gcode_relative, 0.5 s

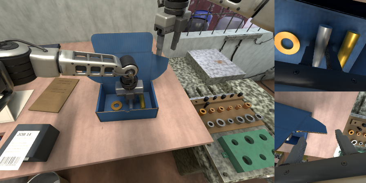R 532 -114 246, 0 0 -100, 56 -83 0, 65. L 448 32 22, 4 0 -100, 9 -100 0, 24. Base. Head 0 49. Camera 119 0 468, 66 0 -75, 0 -100 0

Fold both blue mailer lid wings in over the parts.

T2 G91 G1 X0.0 Y-0.6 Z-1.1 A0.0 B0.0 C0.0 S38.1
